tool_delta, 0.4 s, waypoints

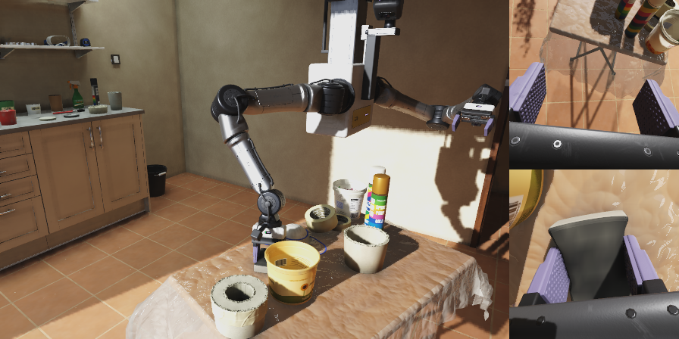R 39 575 901, -6 97 -25, -97 0 24, 57. L 791 245 1251, -57 60 -55, -70 -2 71, 94. Base. Camera 1308, 0 31 95, 100 0 0

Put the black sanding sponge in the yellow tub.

R502501485500500500499 L500500500
